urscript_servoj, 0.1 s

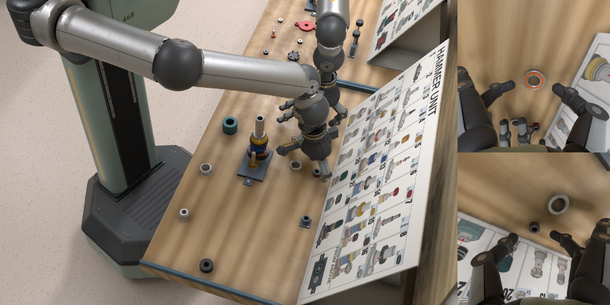R joints 94 -9 -120 58 -53 17 13, 616 110 839, 10 17 -98, -87 49 0, 54, tips 0 -36 145, 23 101 131, 0 35 147, -23 102 129. L joints 102 39 -125 102 -61 3 1, 519 239 831, 1 0 -100, 87 50 1, 60, tips 0 40 137, 23 -103 129, 0 -38 138, -23 -101 130. Torso joints 719. Camera 1014 -662 1945, -42 46 -78, 74 67 0
servoj([1.6411, -0.1533, -2.0926, 1.0150, -0.9314, 0.2916, 0.2302]) # right
rq_move(146) # right
set_thumb([0.000, -0.036, 0.145]) # right
set_index([0.023, 0.101, 0.131]) # right
set_middle([0.000, 0.035, 0.147]) # right
set_ring([-0.023, 0.102, 0.129]) # right
servoj([1.7855, 0.6732, -2.1899, 1.7789, -1.0577, 0.0577, 0.0205]) # left
rq_move(134) # left
set_thumb([0.000, 0.040, 0.137]) # left
set_index([0.023, -0.103, 0.129]) # left
set_middle([0.000, -0.038, 0.138]) # left
set_ring([-0.023, -0.101, 0.130]) # left
set_torso([0.719])

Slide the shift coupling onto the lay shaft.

servoj([1.6396, -0.1529, -2.0923, 1.0172, -0.9302, 0.2884, 0.2311]) # right
rq_move(148) # right
set_thumb([0.000, -0.036, 0.144]) # right
set_index([0.023, 0.103, 0.129]) # right
set_middle([0.000, 0.034, 0.147]) # right
set_ring([-0.023, 0.103, 0.129]) # right
servoj([1.7853, 0.6732, -2.1900, 1.7779, -1.0574, 0.0583, 0.0197]) # left
set_index([0.023, -0.102, 0.130]) # left
set_ring([-0.023, -0.103, 0.129]) # left
